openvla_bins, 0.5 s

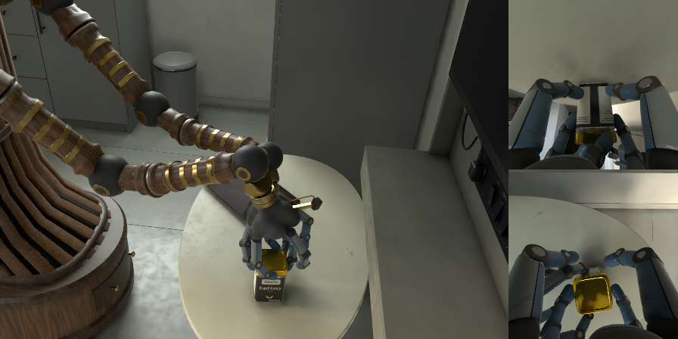R 85 215 1196, 33 80 49, -75 54 -38, 89, tips 0 -49 175, 41 0 173, 6 59 178, -63 -8 178. L 35 246 1279, -1 99 -13, 68 10 73, 75, tips 0 44 174, 36 0 172, 5 -51 176, -59 8 177. Camera 1425, 3 -83 -56

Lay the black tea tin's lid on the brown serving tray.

128 128 129 128 127 127 141 128 114 132 151 128 134 125 152 134 105 131 134 128 128 129 128 128 128 138 128 146 133 154 128 137 125 97 138 102 124 137
